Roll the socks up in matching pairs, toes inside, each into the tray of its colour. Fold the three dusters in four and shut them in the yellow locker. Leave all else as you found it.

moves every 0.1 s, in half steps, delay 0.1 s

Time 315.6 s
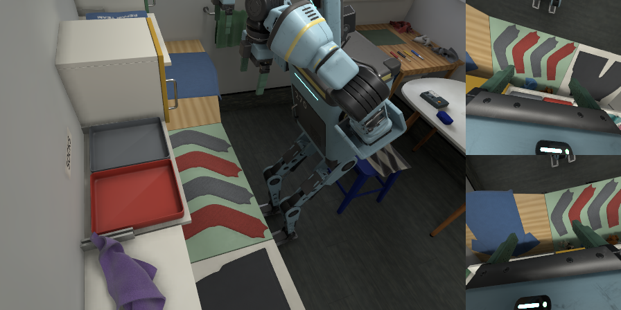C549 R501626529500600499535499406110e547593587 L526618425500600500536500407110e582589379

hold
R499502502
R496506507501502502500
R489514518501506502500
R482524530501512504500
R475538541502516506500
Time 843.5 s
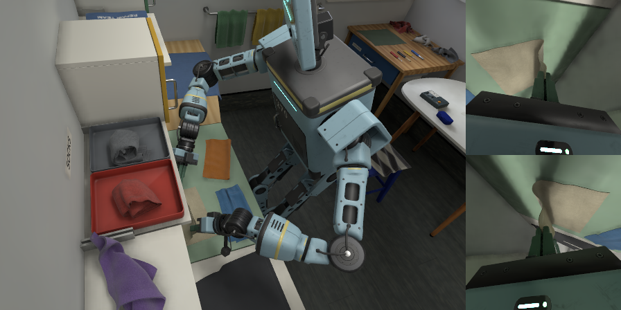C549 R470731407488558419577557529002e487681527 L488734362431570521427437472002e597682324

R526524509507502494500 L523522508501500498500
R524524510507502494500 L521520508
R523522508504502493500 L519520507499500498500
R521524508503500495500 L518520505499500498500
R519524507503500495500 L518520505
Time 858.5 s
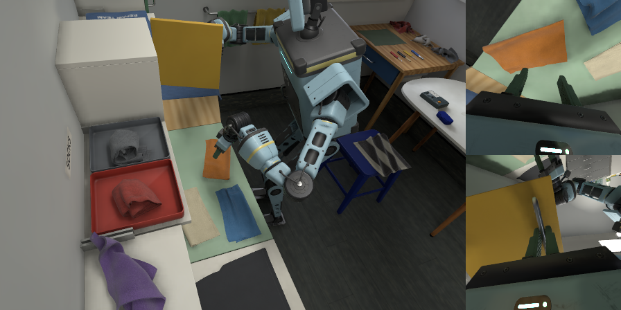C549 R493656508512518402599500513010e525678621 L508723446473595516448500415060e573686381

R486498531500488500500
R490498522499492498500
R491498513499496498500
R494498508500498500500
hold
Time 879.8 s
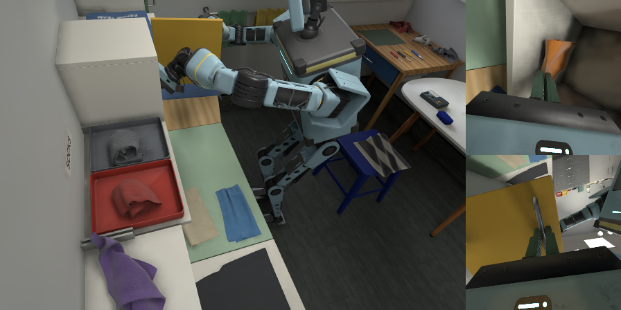C549 R492656516525518405597500526010e525679621 L432671465424560474443420481004e526625425

L502504501501502498504
L502502499499500498506
L500500500
L500500500500500500500
hold
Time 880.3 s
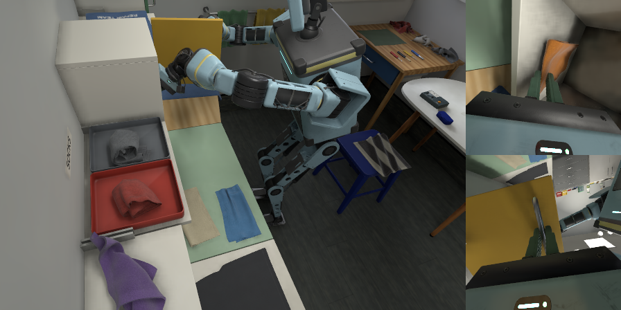C549 R492656516525518405597500526010e525679621 L433672465425561475442421481012e526625425

L500500500500500500506
hold
L502500501500500500503
L509496503501500502500
L519494507499500502503
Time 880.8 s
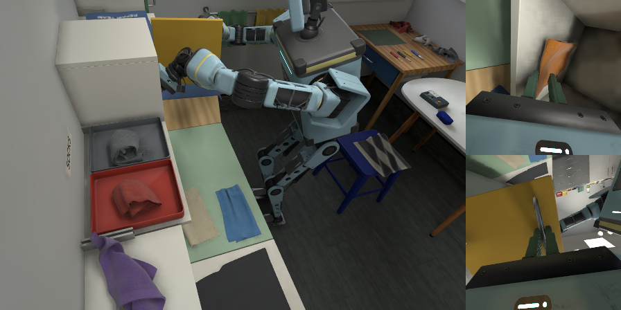C549 R492656516525518405597500526010e525679621 L433671465425561475442421481021e526625424

L528488509499500504500
L532484509499500504508e511478488
L536480508497502505500
L536476510496506507508
L540474509498506509500
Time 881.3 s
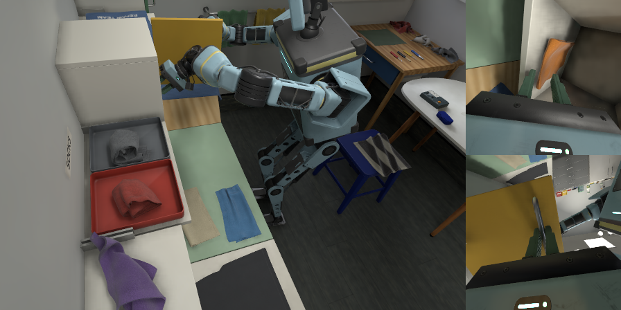C549 R492656516525518405597500526010e525678621 L441667468422558475445418482032e528620422

L540470507498506509500
L524480503
hold
hold
hold
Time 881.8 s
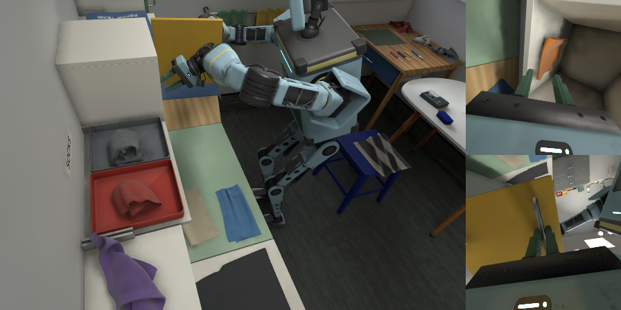C549 R492656516525518405597500525010e525678621 L448662469418553477449415486040e531617417

L519512492508490498507
L539522484515480495513e503500495
L546526480517474493500
L545528476517474493507
L543530475519474494500
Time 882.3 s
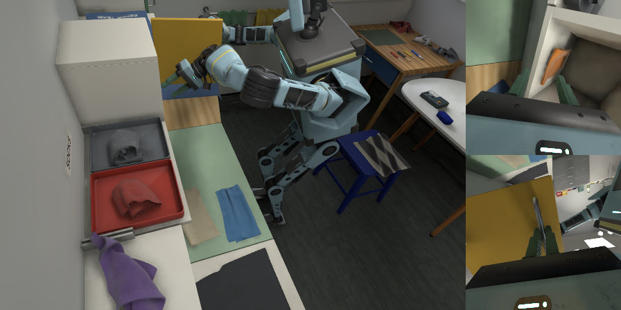C549 R492656516525518405597500525010e525679621 L454665467422556473449418475053e532617416

L541534471517474493506
L538536468517474493500
L536538466519476494500
L535540463519474492500
L534544459517474493500
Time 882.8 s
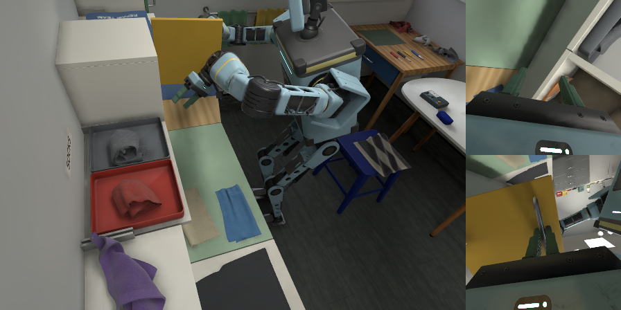C549 R491656516525518405597500525010e525679621 L466674460433566466454427449066e533622409

L533548455519474492500e514524464
L533550450519472492500e518524461
L535550448519472494500e523524458
L536554446519474492500
L534556444519474492500
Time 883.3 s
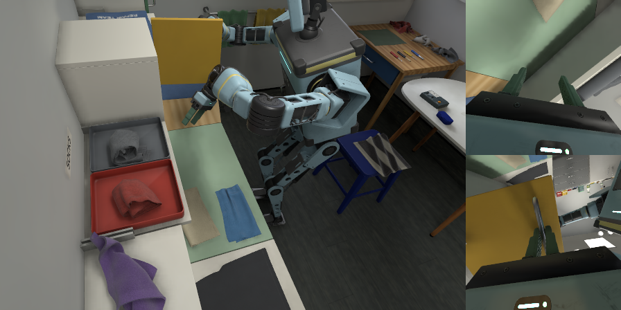C549 R491656516525518405597500525010e525679621 L476688446448577463468442425066e538629399

L534558444519474492500
L534558444519472494500
L532558445519472494500
L528556446517474493500
L525554445517474493500e538522466
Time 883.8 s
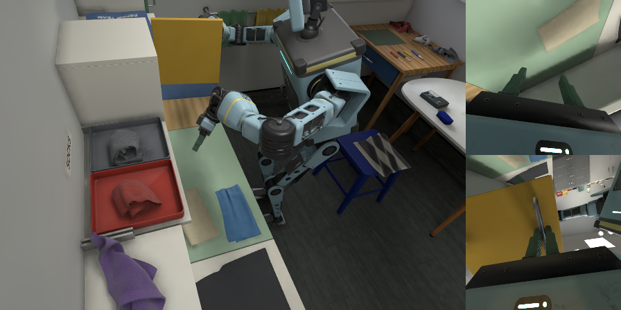C549 R491656516525518405597500525010e525678621 L486704431462586467486459410066e547639387

L521554444519476494500
L518554440517476495500
L515556437517476493500
L510556435517476493500
L507556433517476495500
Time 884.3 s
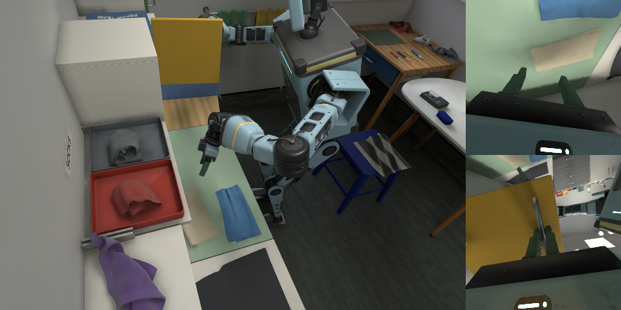C549 R491656516525518405597500525010e525678621 L492719415474593474507475403066e558646378

L503554434517476495500
L499552440517476495500e516514491
L496552445517476495500
L493548454517476493500
L489544464515478494500
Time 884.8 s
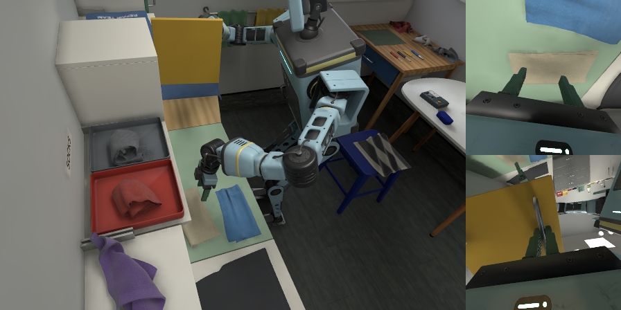C549 R491656516525518405597500525010e525679621 L493734398484598485528490405066e565652374

L487540470512484497500
L486538475508490498500
L482536480504494499500
L480534481504494499500
L478530483504492499500
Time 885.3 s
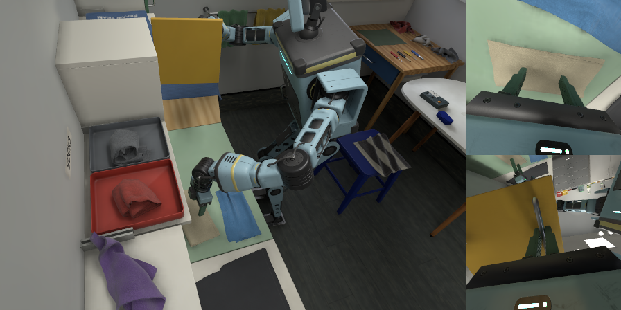C549 R491656516525518405597500525010e525679621 L490744390489599493541498409066e562657376

L480526487504494499500
L486516494
L495506497500498500500
hold
hold
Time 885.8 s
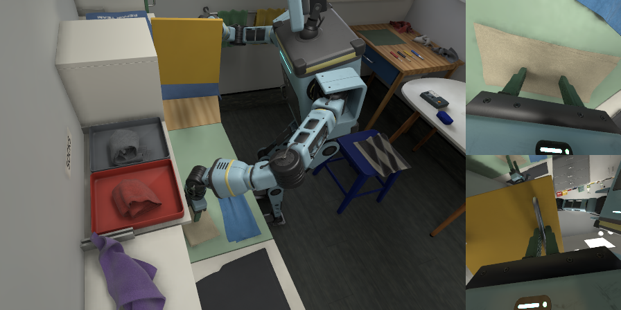C549 R491656516525518405597500525010e525679621 L485750387491599495545500411066e558661379

hold
L499502498
L499504498
L500504500
L500504500
L500504500
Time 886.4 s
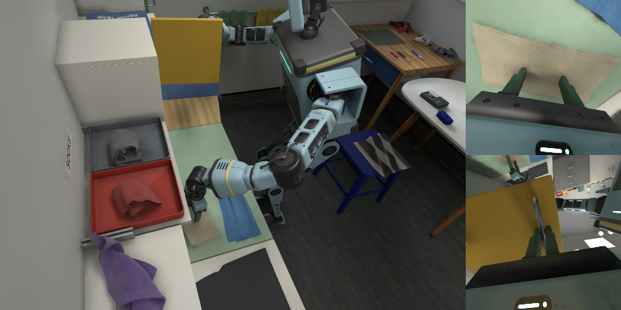C549 R491656516525518405597500525010e525679621 L486751387491599495545500411066e558661379

L498504501
hold
L500504500502500499493
hold
hold
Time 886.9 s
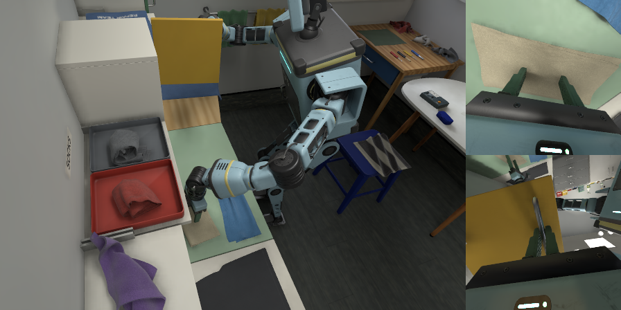C549 R491656516525518405597500525010e525679621 L486751387491599495545500411066e558662380

hold
L498504499500500500493
hold
L500502500500500500493
L500502500
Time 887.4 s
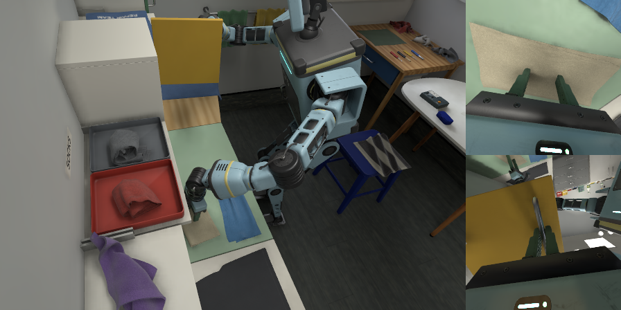C549 R491656516525518405597500525010e525679621 L485752387491599496545500411052e558662380

L500504500
L500504500
L500506500500500500490
L500506500500500500490
L500506500500500500503
hold
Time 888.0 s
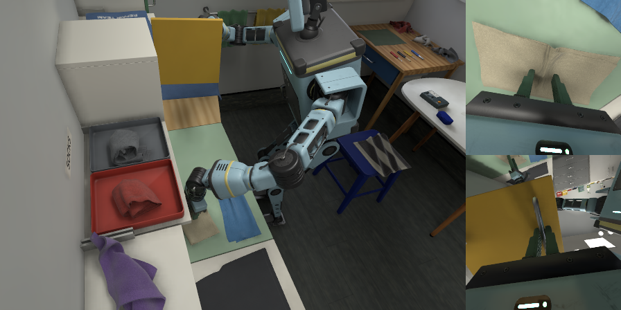C549 R491656516525518405597500525010e525679621 L486752387491599495545500411035e558662380

L500506500500500500490
L500506500500500500490
hold
L501506498500500500503
L501506498500500500493
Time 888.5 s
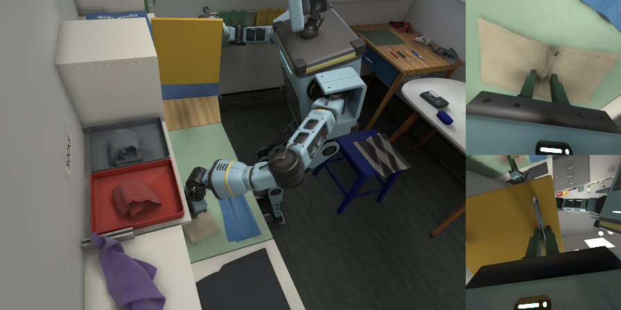C549 R491656516525518405597500525010e525679621 L485752387490599495545500411028e558662380

L502506499500500500490
L500506500
hold
L500506500500500500493
hold
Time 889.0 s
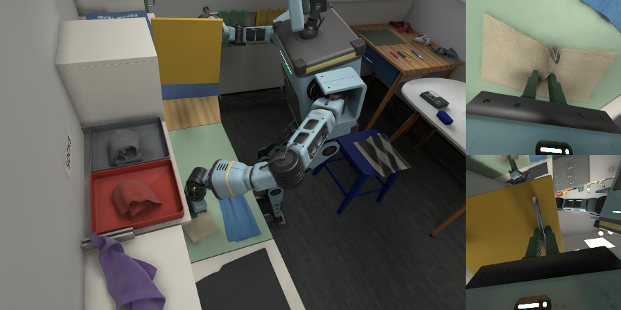C549 R491656516525518405597500525010e525679621 L485752387490599495545500411021e558662380

L502506499500500500494
hold
L500506500500500500495
hold
L500508500
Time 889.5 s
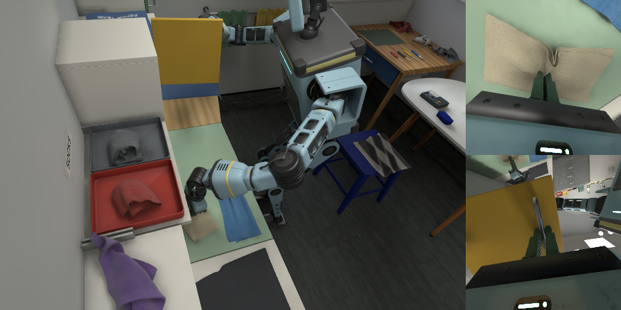C549 R491656516525518405597500525010e525679621 L485752387490599495545500411004e558662380

hold
hold
L500506500
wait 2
L502500499
L504496501
L504492501
L505486503
L505480503
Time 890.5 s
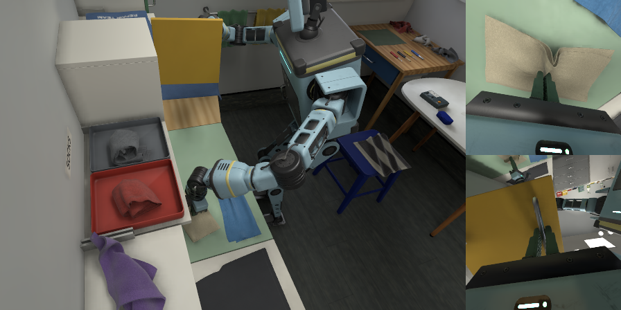C549 R491656516525518405597500525010e525679621 L486751387490599495546500411003e559662379

L507478504
L510476505
L512474505
L514470504
L512466507
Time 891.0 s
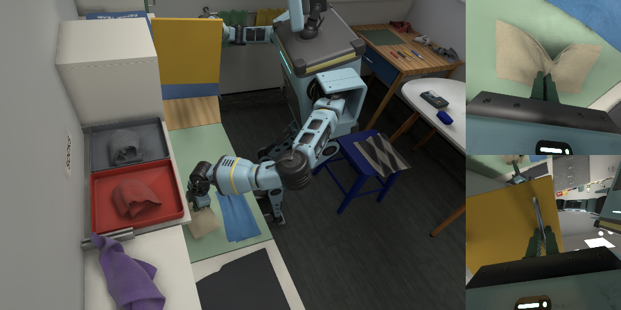C549 R491656516525518405597500525010e525679621 L489745388490599495546500411003e562658376

L515464508
L515462508
L514460506
L515458508
L515454508e516476491
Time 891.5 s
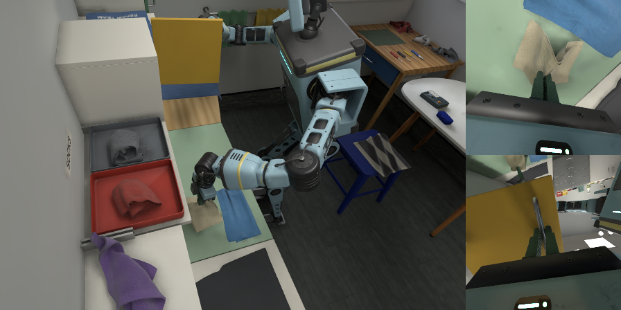C549 R491656516525518405597500525010e525679621 L493734390490599495546500411003e568654373

L517450508
L517446508
L517450509
L510468505
hold
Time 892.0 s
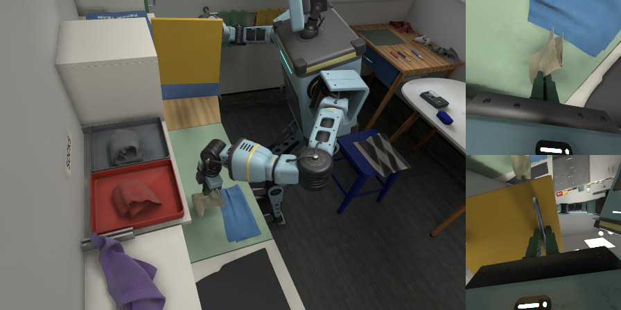C549 R491656516525518405597500525010e525678621 L498721393490599495546500411003e573649370

hold
hold
hold
hold
hold
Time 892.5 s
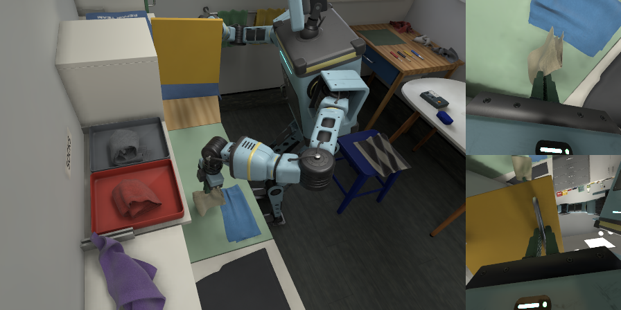C549 R491656516525518405597500525010e525678621 L498719393490599495546500411003e574648370

hold
hold
hold
hold
hold
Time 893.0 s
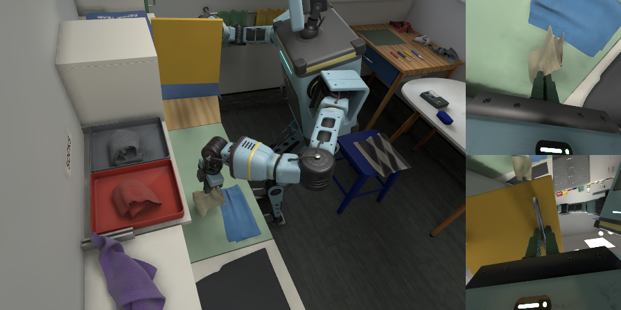C549 R491656516525518405597500525010e525678621 L498719393490599495546500411003e574648370

hold
hold
hold
hold
hold
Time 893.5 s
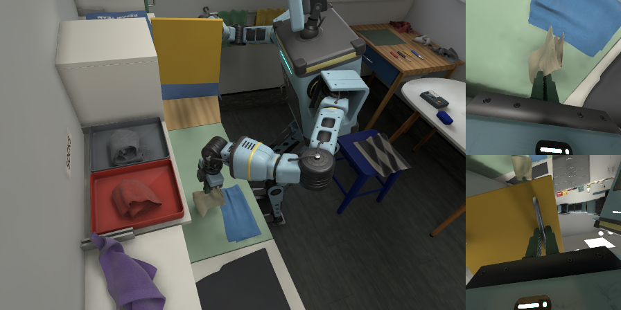C549 R491656516525518405597500525010e525678621 L498719393490599495546500411003e574648370

hold
hold
hold
hold
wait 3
L501480523490510503500
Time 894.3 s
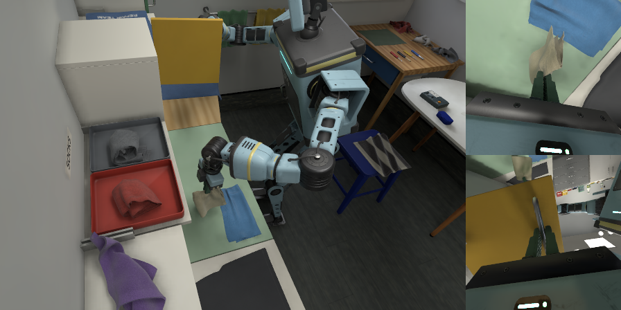C549 R491656516525518405597500525010e525678621 L498719393490599495546500411003e574648370

L500460544479518508500
L501450552476522509500
L501452552476522509500
L498454549476520509500e470476513
L495454547476520509500
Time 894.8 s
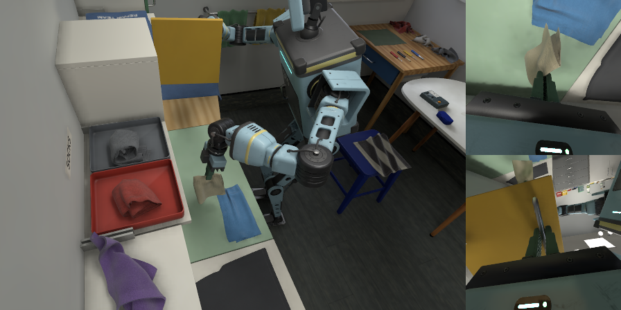C549 R491656516525518405597500526010e525678621 L498709404482596481532487406003e571645371

L493452548476522509500
L489452547476522509500
L486454544476520509500
L485456540476520509500
L482454539476522509500
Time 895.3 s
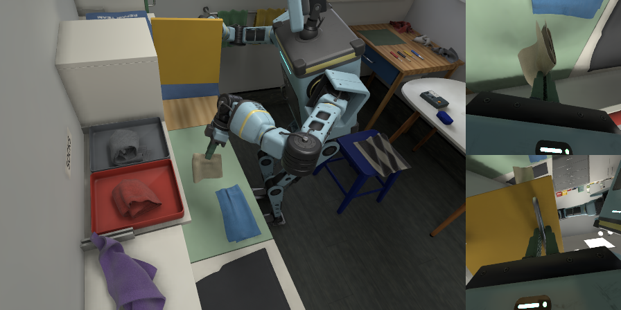C549 R491656516525518405597500526010e525679621 L496696417468587464515467407003e561639376

L480454537478522509500
L480454537478520509500e465468531
L479454535476520509500
L479452535476520509500
L479454535476520509500
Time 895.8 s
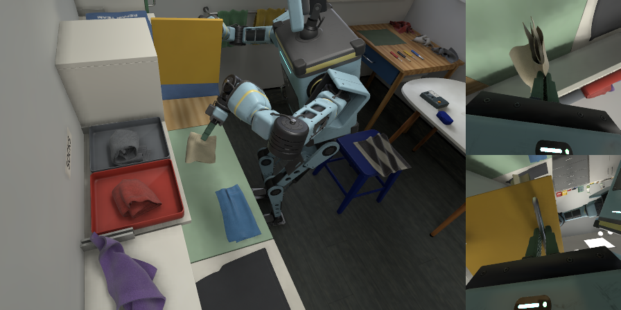C549 R492656516525518405597500526010e525679621 L491683427452574453501447415003e551632385

L479456535478522511500
L479456535478522509500
L479456535476520509500
L477456536476520511500e481468535
L478458538476520509500e483466534
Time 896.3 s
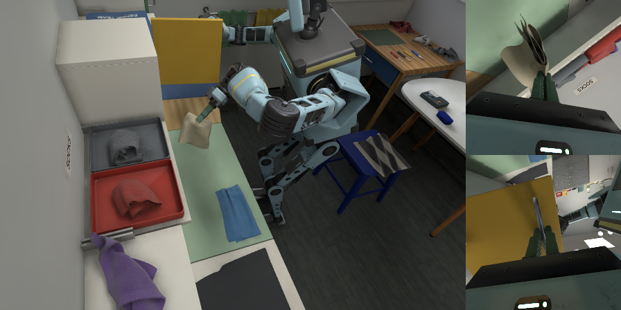C549 R492656516525518405597500526010e525679621 L485670437436558449491429430003e544625393

L476458538476520509500e484470532
L474460539478522509500e487474533
L474460539478522511500
L472466540476520509500
L468462541476520509500
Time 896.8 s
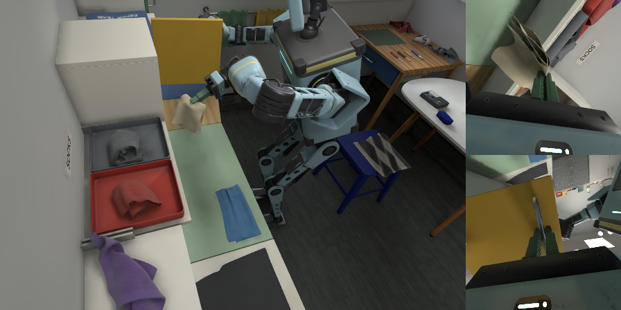C549 R492656516525518405597500526010e525679621 L479660447423543452486416447003e540617402

L464462540478522509500
L463464536478522511500
L461468537476520511500
L459468539476520509500e497478524
L458468540476522509500e499478523
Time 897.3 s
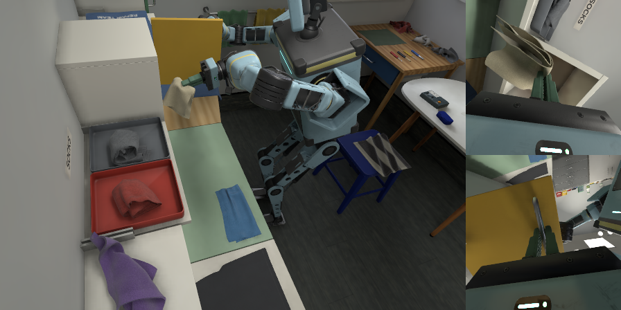C549 R492656516525518405597500526010e525679621 L469649458411523462487405473003e537612410

L457468538478522509500e499482523
L457470538478522509500
L460474535478520509500
L473484523487512506500
L490494507497504503500
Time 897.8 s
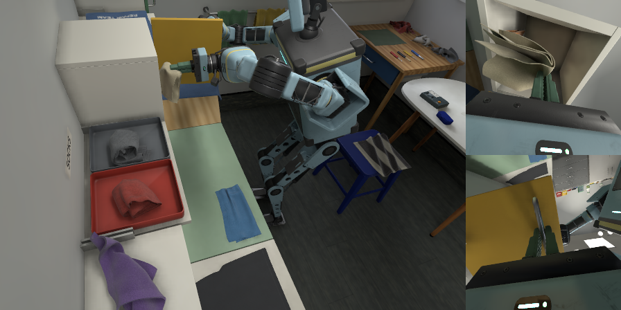C549 R492656516525518405597500526010e525679621 L457640469403508476492400497003e537607416

hold
hold
hold
hold
hold
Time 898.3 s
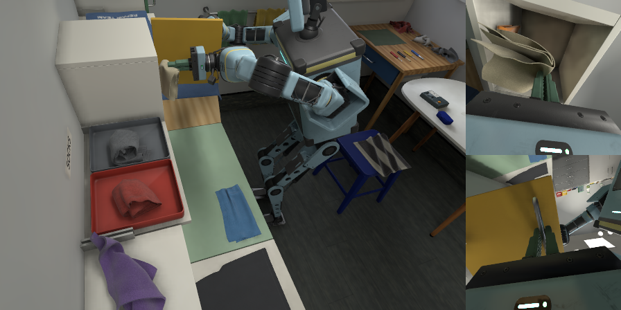C549 R492656516525518405597500526010e525679621 L456640470403507478494400499003e537607416

hold
hold
hold
hold
hold
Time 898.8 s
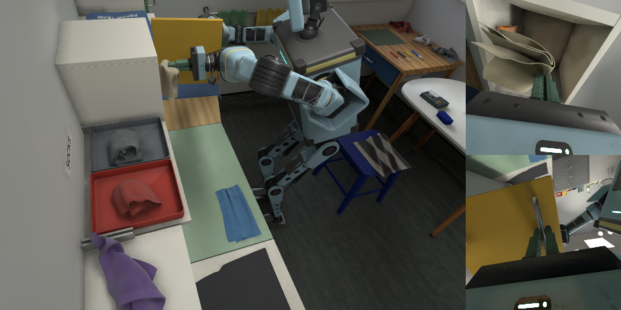C549 R492656516525518405597500526010e525679621 L456640470403507478493400499003e537607416

hold
hold
hold
hold
hold
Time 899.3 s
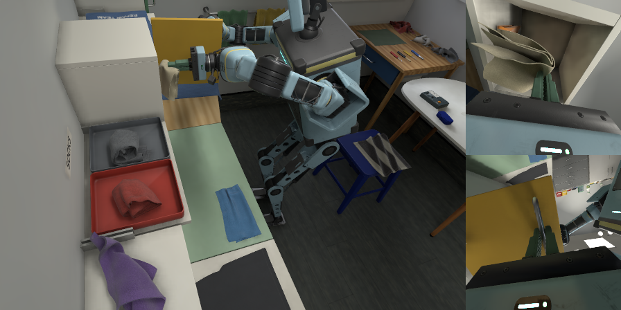C549 R492656516525518405597500526010e525679621 L456640470403507478493400499003e537607416

hold
hold
hold
L494500500
L467496495499498504500
